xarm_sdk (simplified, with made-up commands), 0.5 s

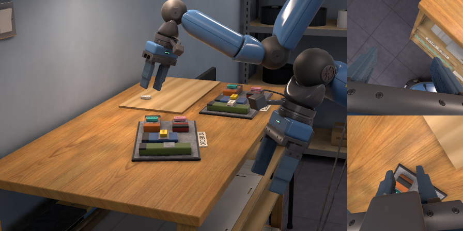R 596 -353 107, 33 -3 -94, -89 -34 -30, 40. L 558 287 78, 39 1 -92, -17 -98 -8, 94. Base. Camera 1029 1104 512, -31 -90 -31, -94 33 -2
right.set_servo_cartesian([596.0, -352.9, 106.8, -162.1, -7.8, -71.8])
right.set_gripper_position(359)
left.set_servo_cartesian([557.6, 286.8, 77.7, -175.0, -22.5, -12.0])
left.set_gripper_position(850)
base.move(0.0, 0.0, 0.0)

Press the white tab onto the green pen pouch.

right.set_servo_cartesian([563.9, -468.1, 102.7, -171.1, -17.8, -53.2])
left.set_servo_cartesian([557.4, 286.9, 77.8, -175.0, -22.6, -11.9])
